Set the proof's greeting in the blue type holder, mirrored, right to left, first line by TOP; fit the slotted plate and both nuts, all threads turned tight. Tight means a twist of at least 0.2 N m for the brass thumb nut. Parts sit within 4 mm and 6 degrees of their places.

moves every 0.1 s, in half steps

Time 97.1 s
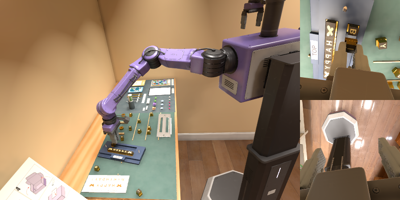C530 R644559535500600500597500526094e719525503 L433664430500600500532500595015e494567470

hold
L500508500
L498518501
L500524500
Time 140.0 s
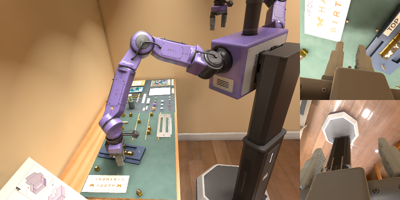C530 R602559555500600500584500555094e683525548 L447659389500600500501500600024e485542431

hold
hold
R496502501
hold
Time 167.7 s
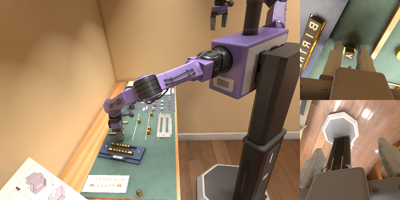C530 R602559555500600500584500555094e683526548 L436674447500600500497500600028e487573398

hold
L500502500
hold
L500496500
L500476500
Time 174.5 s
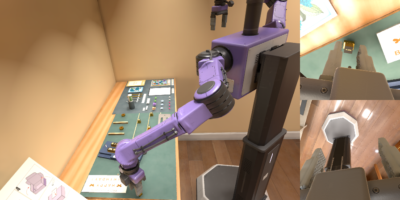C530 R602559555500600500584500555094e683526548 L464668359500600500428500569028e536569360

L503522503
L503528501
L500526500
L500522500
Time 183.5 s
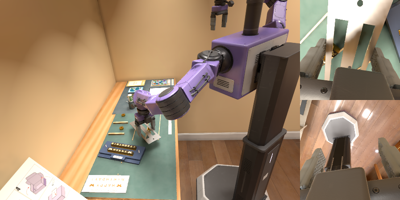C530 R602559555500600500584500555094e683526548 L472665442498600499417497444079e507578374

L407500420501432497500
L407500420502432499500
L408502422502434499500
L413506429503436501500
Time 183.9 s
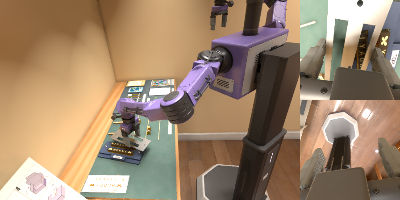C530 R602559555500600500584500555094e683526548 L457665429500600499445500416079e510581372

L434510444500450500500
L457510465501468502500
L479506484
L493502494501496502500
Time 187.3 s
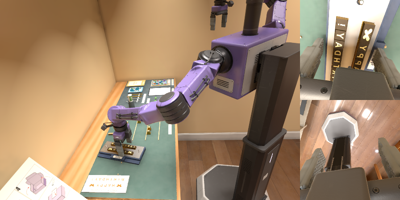C530 R602559555500600500584500555094e683526548 L446669421500600498468498405088e507582374

L496464519500484500500
L488482546500460500460
L477494580502432499460
L472498605502412499460
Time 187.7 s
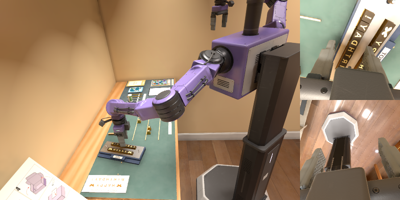C530 R602559555500600500584500555094e683526548 L444666431501600498498498400048e504582377

L468500617502402499500
L469498621501398502500
L469498619501394502500
L468500617501396502500e429426626
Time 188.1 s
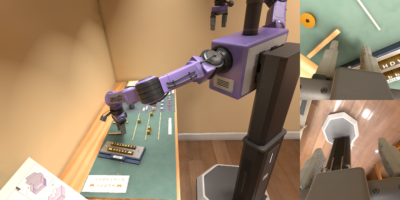C530 R602559555500600500584500555094e683526548 L438665453501600499560499420041e489574395

L467508615503398501500e442442634
L475516602503412501500e462474618
L485522577503438501500
L492518541503464501500
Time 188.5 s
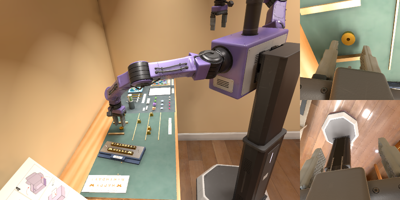C530 R602559555500600500584500555094e683526548 L433668470500600499592500460040e480567417

L498510516
L500502504
L500500500500500500500
L500500500
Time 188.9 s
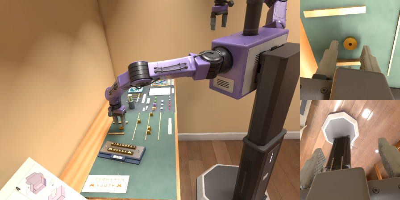C530 R602559555500600500584500555094e683526548 L433669472500600500593500464040e480567420

hold
L502508499
L501518497
L501526497
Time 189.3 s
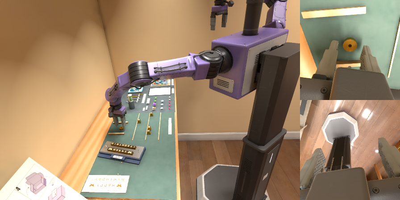C530 R602559555500600500584500555094e683526548 L433671471500600500593500464040e480568420

L501530497
L500528500
L500520500
L500510500500500500460
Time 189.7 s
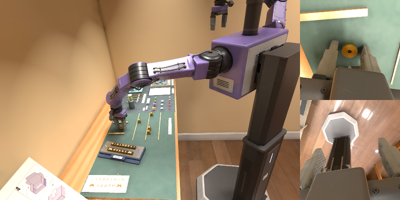C530 R602559555500600500584500555094e683526548 L433676471500600500593500464040e479570423

hold
L500500500
hold
L500486500
L500462500
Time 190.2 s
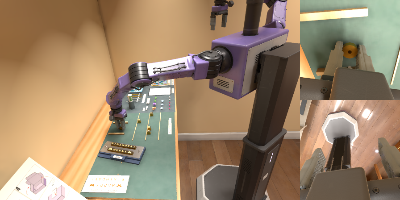C530 R602559555500600500584500555094e683526548 L433675471500600500593500464025e479570423

L497444493500494500500
L495440481500480500500
L484454453500454500500
L469476420500420500500
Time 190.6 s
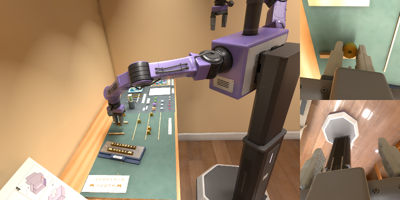C530 R602559555500600500584500555094e683526548 L432665468500600500597500476025e481567415

L458494392499396498500
L453502379499382498500
L453500377500380500500
L455500378500382500500
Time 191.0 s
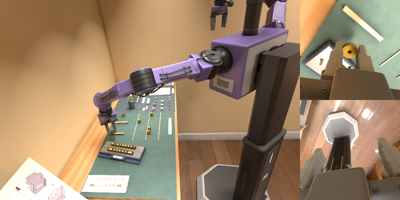C530 R602559555500600500584500555094e683526548 L423664446500600500589499546025e484570404

L462500397500398500500
L474504426498428501500
L484506459498458501500
hold
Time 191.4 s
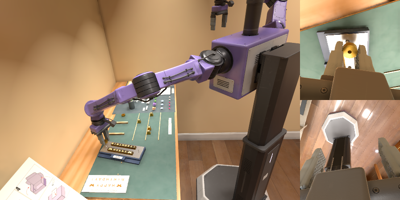C530 R602559555500600500584500555094e683526548 L418665431500600500554500584025e486572400

hold
hold
L500498500
hold
L500502500
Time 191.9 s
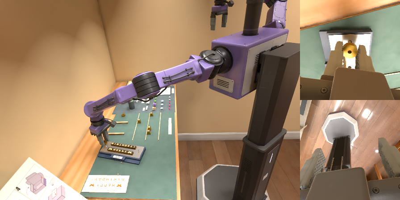C530 R602559555500600500584500555094e683526548 L417665430500600500552500585025e486572400

L502506499
L502508499
L502510499
L500510500
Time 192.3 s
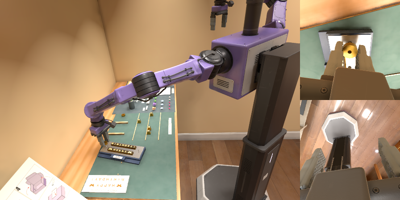C530 R602559555500600500584500555094e683526548 L417666430500600500552500585025e485572401

L500512500
L501512502
L500512500
hold
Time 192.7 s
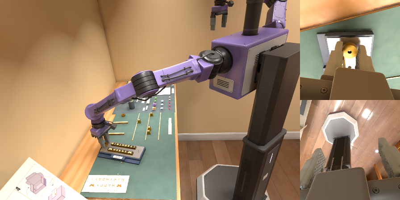C530 R602559555500600500584500555094e683526548 L418669430500600500552500585025e485572403

hold
L500500500
hold
hold
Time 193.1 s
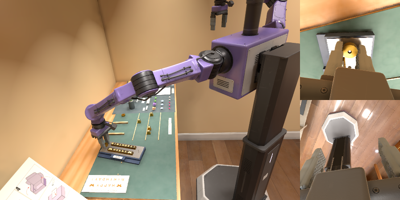C530 R602559555500600500584500555094e683526548 L417669430500600500552500585025e484572403

hold
L500500500500536500500
L500500500500576500500
L500500500500610500500
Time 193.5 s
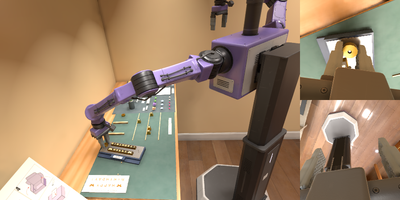C530 R602559555500600500584500555094e683526548 L417669430500600500563500578025e484572403

L500500500500626500500
L500500500500634500500
L500500500500638500500
L500500500500638500500
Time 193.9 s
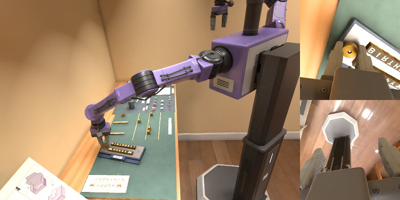C530 R602559555500600500584500555094e683526548 L417670430500600500600500497025e484572403

L500500500501638502500
L500500500501636502500
L500500500500636500500
L500500500500638500500
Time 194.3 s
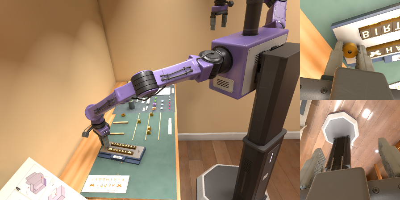C530 R602559555500600500584500555094e683526548 L417670430500600500560500420025e484572403

L500500500501638502500
L500500500501638502500
L500500500501638502500
L500500500500638500500
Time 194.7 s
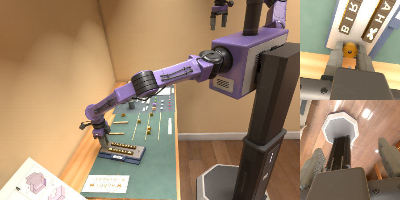C530 R602559555500600500584500555094e683526548 L417670430500600500486500401025e484572403

L500500500500638500500
L500500500500636500500
L500500500500636500500
L500500500500638500500
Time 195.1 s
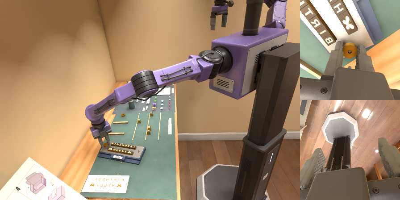C530 R602559555500600500584500555094e683526548 L417670430500600500409500458025e484572403

L500500500500638500500
L500500500501638502500
L500500500501638502500
L500500500500638500500
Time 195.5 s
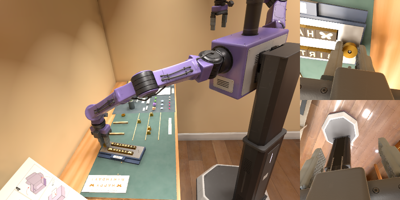C530 R602559555500600500584500555094e683526548 L417670430500600500406500534025e484572403

L500500500500634500500
L500500500501614502500
L500500500501590502500
L500500500500554500500
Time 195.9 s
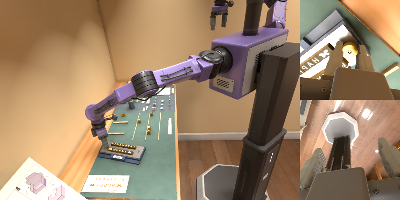C530 R602559555500600500584500555094e683526548 L417670430500600500466500594025e484572403

hold
hold
hold
L500500500500500500510
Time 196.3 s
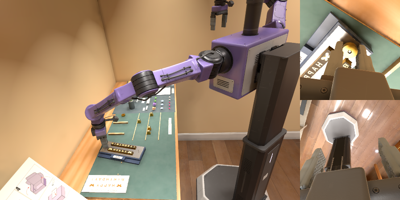C530 R602559555500600500584500555094e683526548 L417670430500600500476500597025e484572403

L500500500500500500505
hold
hold
L500498500500494500500
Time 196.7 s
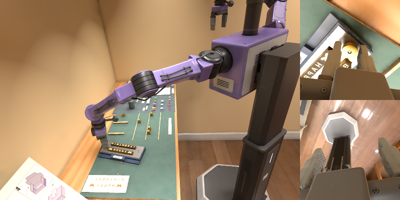C530 R602559555500600500584500555094e683526548 L417670430500600500476500597030e484572403

L500496500500464500500
L500494500500426500500
L502496499500392500500
L500498500500374500500
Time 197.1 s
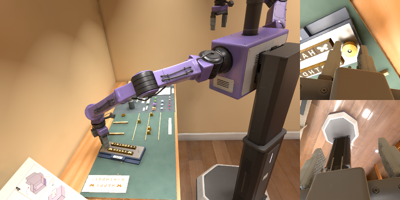C530 R602559555500600500584500555094e683526548 L418669430500600500432500573030e485572403

L500500500500366500500
L500500500500362500500
L500498500500362500500
L500498500500362500500
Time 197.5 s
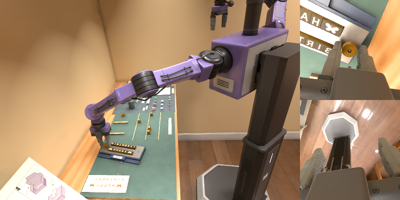C530 R602559555500600500584500555094e683526548 L417669430500600500400500493030e485572403

L500500500500362500500
L501500502500362500500
L500500500500364500500
L500500500500364500500
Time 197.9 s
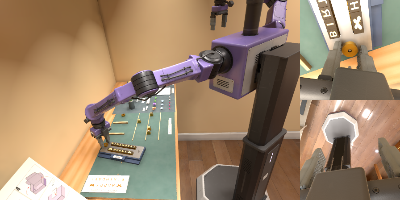C530 R602559555500600500584500555094e683526548 L417669430500600500443500418030e484572403

L500500500500362500500
L500500500500362500500
L500498500500362500500
L500500500500364500500
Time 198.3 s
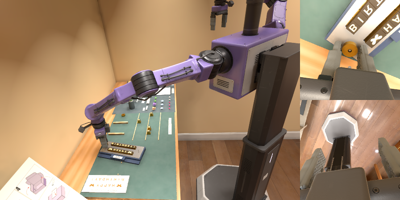C530 R602559555500600500584500555094e683526548 L417669430500600500528500404030e484571403

L502500499500362500500
L502500499500362500500
L500498500500362500500
L500500500500364500500
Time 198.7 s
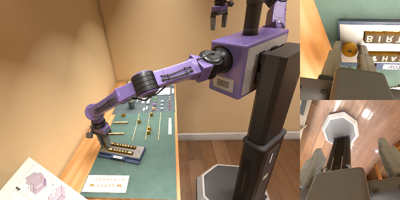C530 R602559555500600500584500555094e683526548 L417669430500600500593500462030e485571402

L500500500500364500500
L500500500500362500500
L501500502500362500500
L500502500502366499500
